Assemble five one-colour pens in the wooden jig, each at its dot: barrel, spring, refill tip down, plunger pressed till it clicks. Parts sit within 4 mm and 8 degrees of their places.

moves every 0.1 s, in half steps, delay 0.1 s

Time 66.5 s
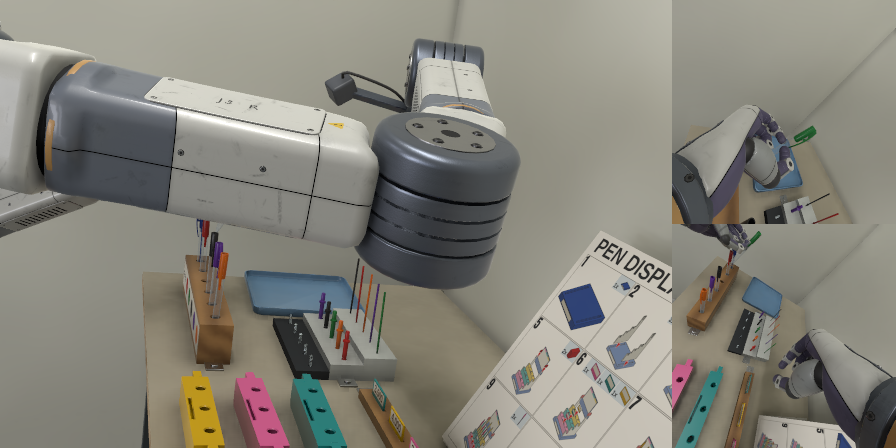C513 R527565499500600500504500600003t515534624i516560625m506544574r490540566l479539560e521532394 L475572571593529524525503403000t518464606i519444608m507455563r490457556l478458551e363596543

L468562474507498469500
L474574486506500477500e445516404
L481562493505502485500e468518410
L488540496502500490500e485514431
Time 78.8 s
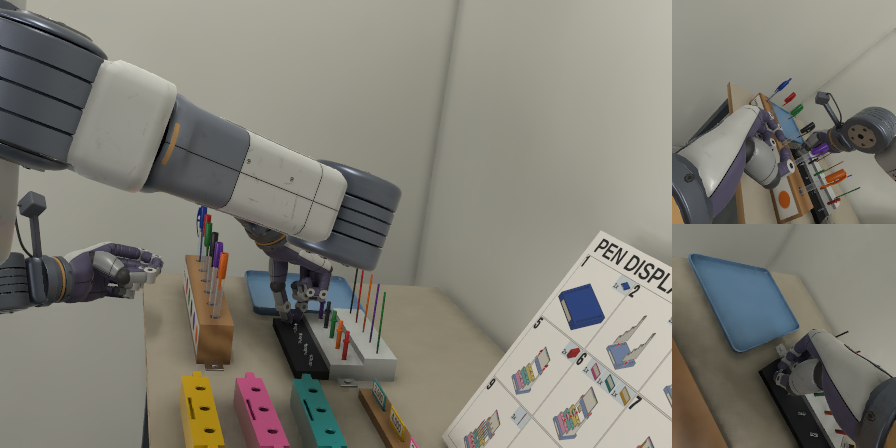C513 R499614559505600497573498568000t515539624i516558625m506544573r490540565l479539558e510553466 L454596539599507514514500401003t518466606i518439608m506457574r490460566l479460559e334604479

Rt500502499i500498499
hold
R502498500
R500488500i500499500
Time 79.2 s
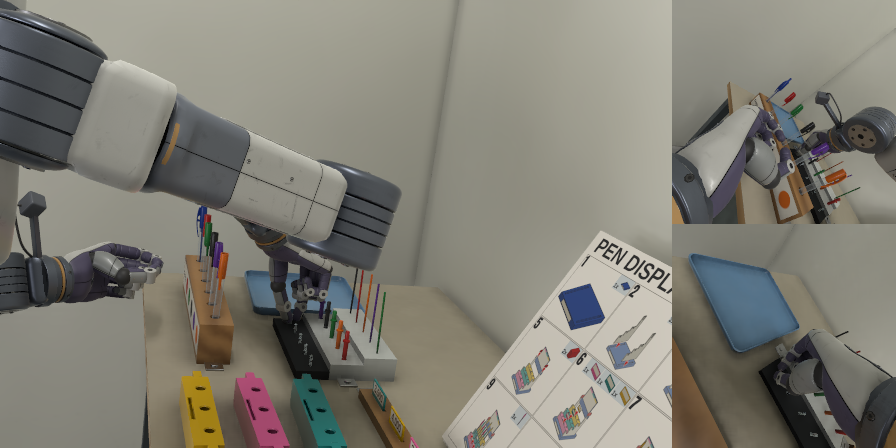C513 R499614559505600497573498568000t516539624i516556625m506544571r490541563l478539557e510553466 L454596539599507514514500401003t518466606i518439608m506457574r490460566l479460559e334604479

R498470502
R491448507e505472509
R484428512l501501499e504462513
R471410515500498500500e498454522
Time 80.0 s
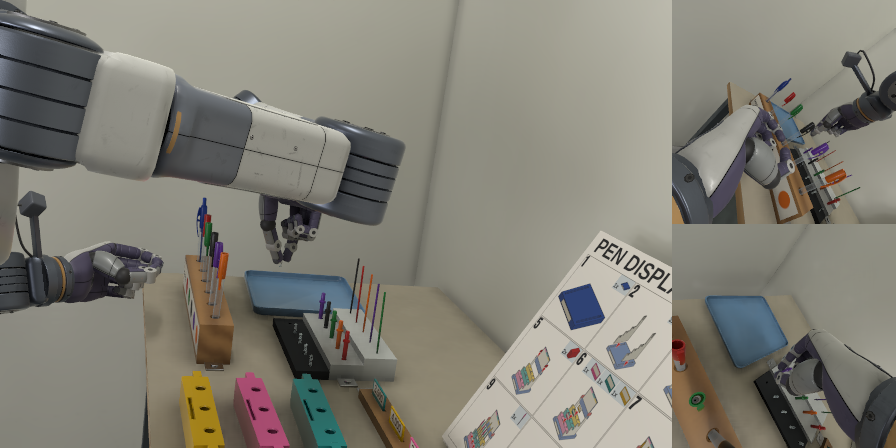C513 R491590563505600498571498571000t516540624i516557625m506544571r490541563l479540557e509541472 L454596538599507514514500401003t518466606i518439608m506457574r490460566l479460559e334604479

R408444542500474500500
R406460541500476500500e454468545
R411472538500478500500e454454543
R430488529500486500500e460468534
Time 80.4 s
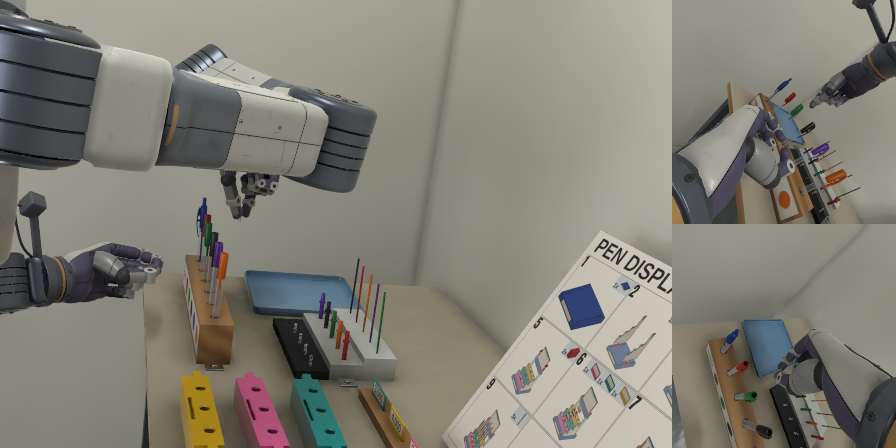C513 R473578571506600498558498581000t516540624i516557625m506544571r490541563l479540557e501535481 L454597539599507514514500401003t518466606i518439608m506457574r490460566l479460559e334604479

R452502520e470488521
R476508510i500498500
hold
hold
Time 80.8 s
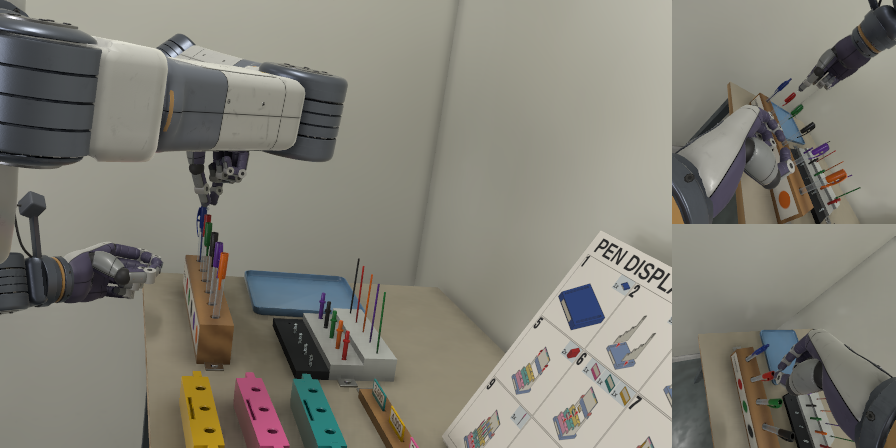C513 R462578576506600498553498585000t516540624i516557625m506544571r490541563l479540557e494531486 L454597539599507514514500401003t518466606i518439608m506457574r490460566l479460559e334604479

R502500500
hold
Ri500499499
Rt499500500l500499501
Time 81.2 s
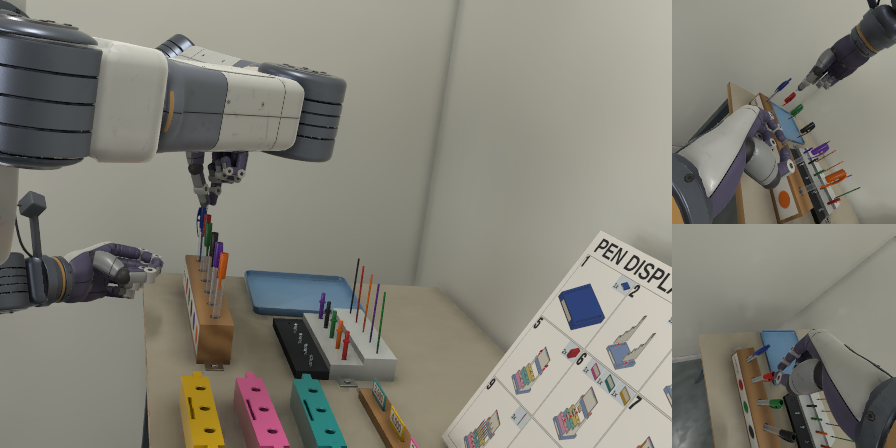C513 R462578576506600499553498585000t515539624i516556626m506544571r490541563l479540557e494531486 L454596538599507514514500401003t518466606i518439608m506457574r490460566l479460559e334604479

Rm500500501r500500501
Rt500502500
R502502500m500499500
R504506499m500500499r500500499
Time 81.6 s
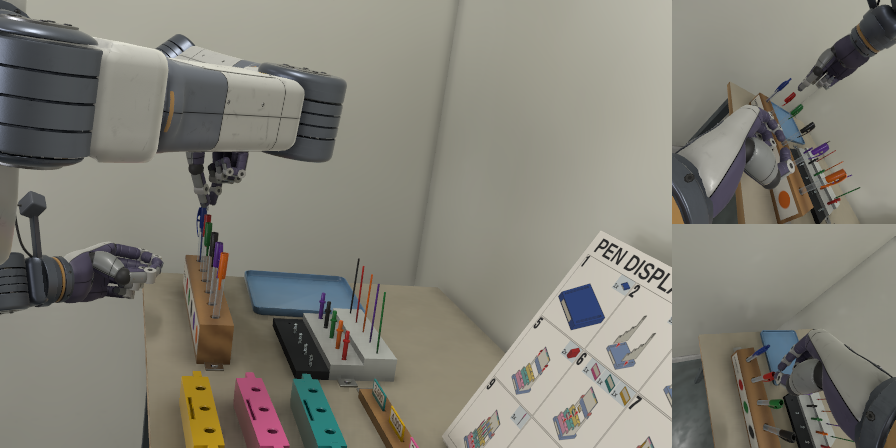C513 R462578576506600499553498585000t515539624i516556625m506544572r490541564l479539558e494531486 L454596539599507514514500401003t518466606i518439608m506457574r490460566l479460559e334604479

R504506499i500498500l500501499
hold
R500506500
R500512500
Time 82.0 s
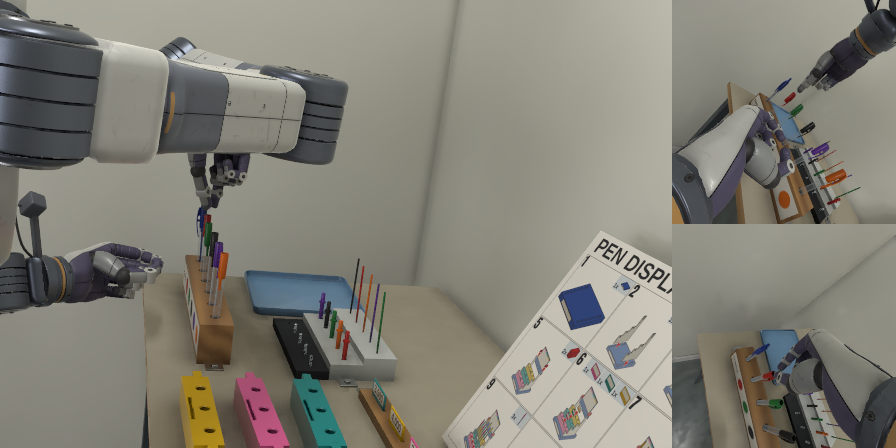C513 R463578576506600499553498585000t515540624i516556625m506544571r490541563l479540557e494532486 L454596539599507514514500401003t518466606i518439608m506457574r490460566l479460559e334604479

R500516500t500501500i500499500
Rm500500501r500500501l500499501
hold
hold
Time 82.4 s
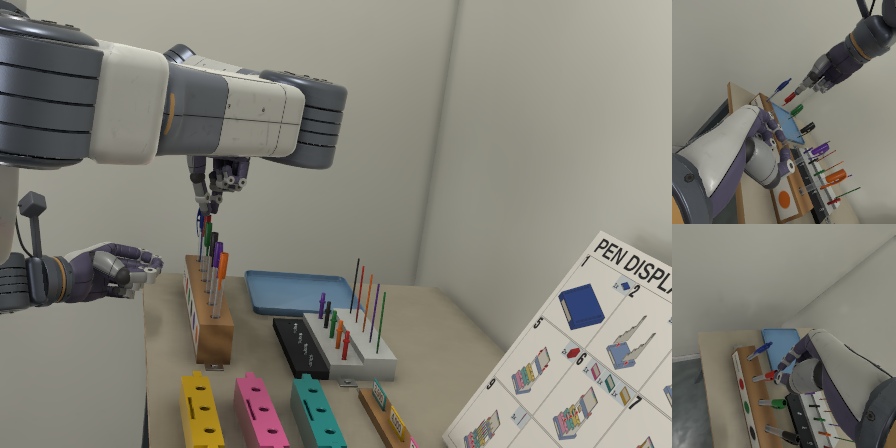C513 R463581576506600499553498585000t515539625i516556626m506544572r490541564l478539557e494533486 L454596539599507514514500401003t518466606i518439608m506457574r490460566l479460559e334604479

Rt500501500i500499500
Rt500501500i500499500
Rt500499500i500501500
Rt500497500i500503500
Rt500494500i499506500
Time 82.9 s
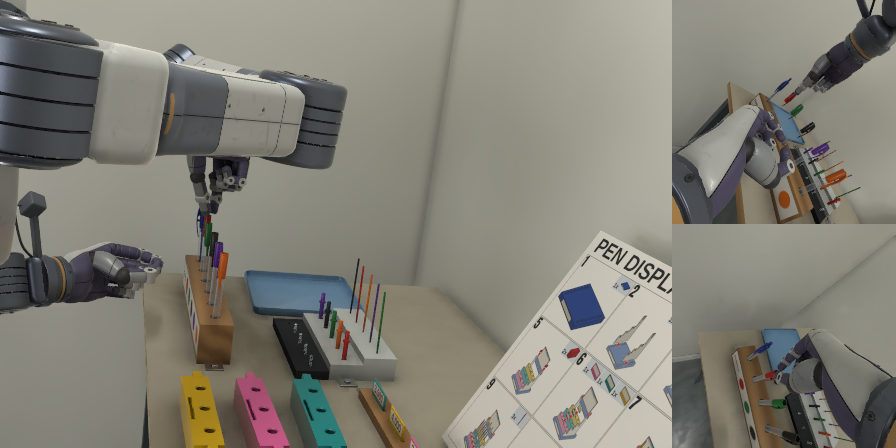C513 R463581576506600499553498585000t515539625i516557626m506544572r490541564l478539558e494533486 L454596539599507514514500401003t518466606i518439608m506457574r490460566l479460559e334604479

Rt500492500m500500501r500500501l500500501
Rm500500502
Rt500497500r500500502l501500501
Rl501500501
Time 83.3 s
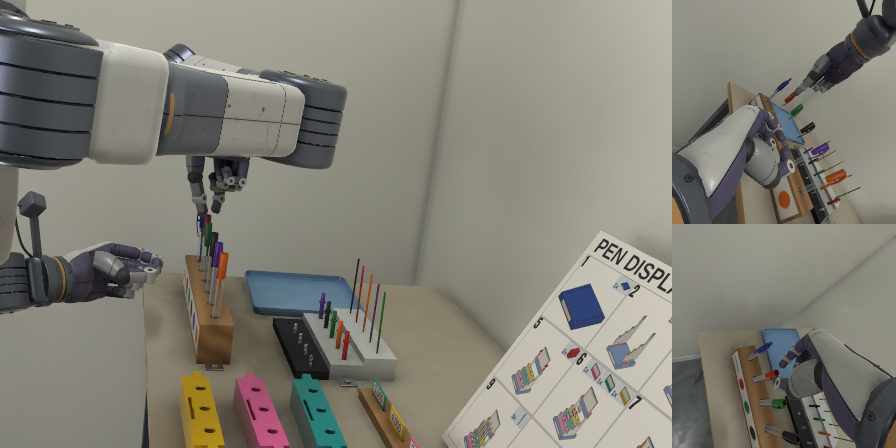C513 R463581576506600499553498585007t515531625i515562626m506544573r490541565l478539558e494533486 L454596539599507514514500401003t518466606i518439608m506457574r490460566l479460559e334604479

hold
hold
hold
Ri500500499
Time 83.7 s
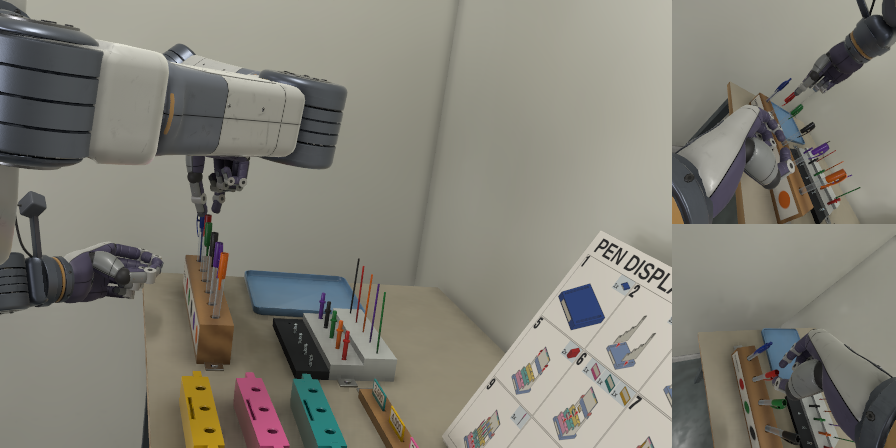C513 R463581576506600499553498585007t515531625i515562626m506544574r490541566l479539559e494533486 L454596539599507514514500401003t518466606i518439608m506457574r490460566l479460559e334604479

hold
hold
hold
hold
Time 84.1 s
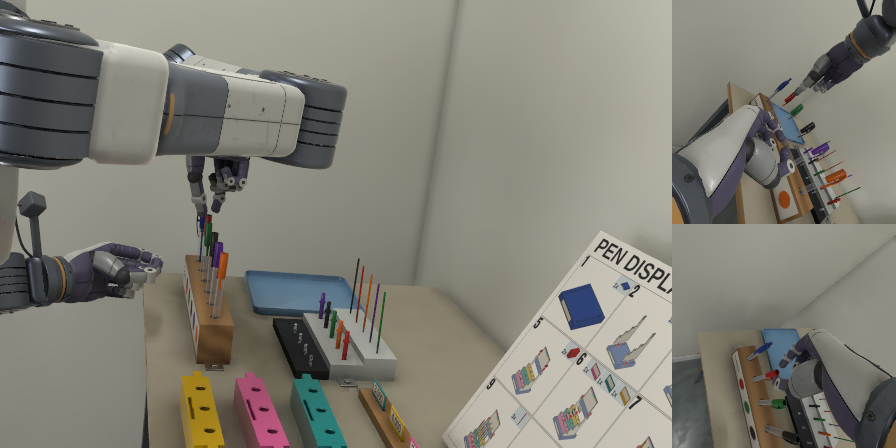C513 R463581576506600499553498585007t515531625i515562625m506544574r490541566l479539559e494533486 L454596539599507514514500401003t518466606i518439608m506457574r490460566l479460559e334604479

R509494493500502500500t500504500i500498501
R523490484500504500500t500504499i500499500
R546502465500510500500t500505499i500498500m500500498r500500498l500500499
R565520450500514500500t500501500i500498500m500500501r500499500l500500501
